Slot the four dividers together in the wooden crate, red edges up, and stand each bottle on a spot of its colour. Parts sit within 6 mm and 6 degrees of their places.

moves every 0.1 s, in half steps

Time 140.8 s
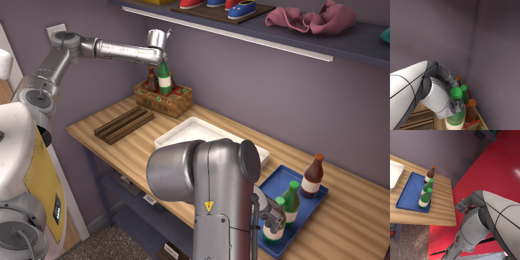C537 R518619331500600500594500535104t509490633i525612635m507613635r489613631e494603241 L456636577534581549580502440019t516467634i526433635m506430635r488453560e375595512

L480500524503492501500t498477492
L490496510t498477492
L496494501500498500500t498477492
Lt498477492
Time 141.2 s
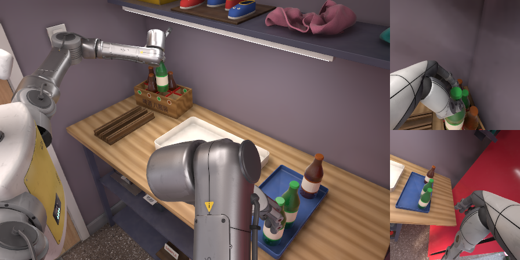C537 R518619331500600500594500535104t509490633i525612635m507613635r489613631e494603241 L454637581532580550582503443019t516467634i526433635m506430635r488453560e375596512

Lt497477492
Lt497477492
Lt497477492
Lt497477492i498511496
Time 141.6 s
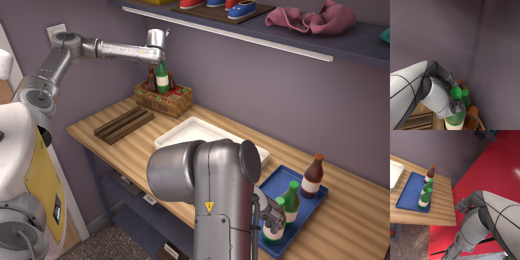C537 R518619330500600500594500535104t509490633i525612635m507613635r489613631e494603241 L454637581532580550583503444019t516467634i526433635m506430635r488453560e375596512

Lt497477492
Lt497477492
Lt497477492
L498492494t497477492
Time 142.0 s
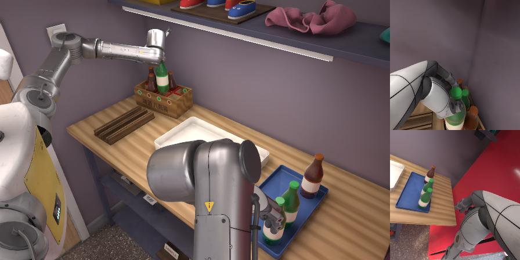C537 R518619330500600500594500535104t509490633i525612635m507613635r489613631e494603241 L454637581532580550583503444019t516468634i526434635m506430635r488453560e375596512

L499492491t497477492
L499492491t497477492
Lt497477492
Lt497477492
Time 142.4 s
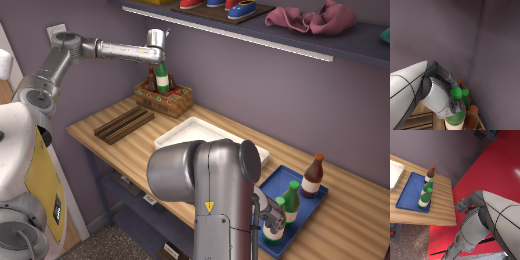C537 R518619330500600500594500535104t509490633i525612635m507613635r489613631e494603241 L454636580532580550583503444019t516468634i526434635m506430635r488453560e375596512

Lt497477492
Lt497477492
L497500495t497477492
L495506493t497477492
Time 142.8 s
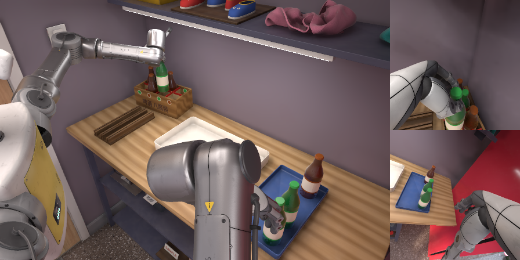C537 R518619330500600500594500535104t509490633i525612635m507613635r489613631e494603241 L454637580532580550583503444019t516468634i526434635m506430635r488453560e375596512

L495514493t496477492
L497518495t496477492
L498522497t496477492
L498520497t496477492m500511496
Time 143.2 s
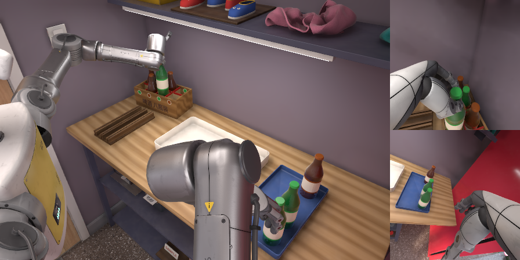C537 R518619330500600500594500535104t509490633i525612635m507613635r489613631e494603241 L454642580532580550582503444019t516468634i526434635m506430635r488453560e375598512

L497510495t496477492
Lt496477492
Lt496477492
Lt496477492
